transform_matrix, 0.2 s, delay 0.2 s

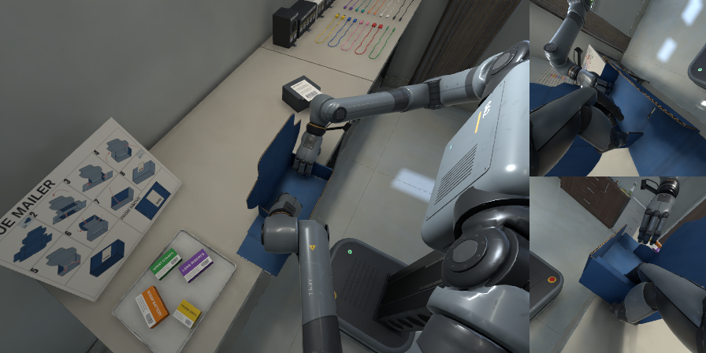R 432 -91 817, 0 1 -100, -2 100 1, 4, tips 17 40 122, 25 60 122, 6 61 123, -14 61 121. L 417 142 876, 42 -3 -91, 7 100 0, 21, tips 17 -28 124, 25 -65 125, 6 -65 125, -14 -65 121. Base. Camera 271 418 1565, 31 -45 -84, -85 -52 -4
right matrix: -1.000 -0.021 -0.005 0.432 -0.021 1.000 0.012 -0.091 0.005 0.012 -1.000 0.817; gripper: 0.004; thumb: 0.017 0.040 0.122; index: 0.025 0.060 0.122; middle: 0.006 0.061 0.123; ring: -0.014 0.061 0.121
left matrix: -0.904 0.072 0.422 0.417 0.066 0.997 -0.029 0.142 -0.423 0.002 -0.906 0.876; gripper: 0.021; thumb: 0.017 -0.028 0.124; index: 0.025 -0.065 0.125; middle: 0.006 -0.065 0.125; ring: -0.014 -0.065 0.121
base: 0.000 0.000 0.000

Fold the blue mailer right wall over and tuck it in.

right matrix: -1.000 -0.020 -0.011 0.432 -0.020 1.000 0.002 -0.092 0.011 0.002 -1.000 0.808; gripper: 0.000; thumb: 0.019 0.058 0.114; index: 0.024 0.053 0.120; middle: 0.006 0.056 0.121; ring: -0.014 0.059 0.120
left matrix: -0.928 -0.158 0.338 0.413 -0.162 0.987 0.015 0.119 -0.336 -0.041 -0.941 0.896; thumb: 0.017 -0.027 0.124; middle: 0.006 -0.064 0.125; ring: -0.015 -0.066 0.121
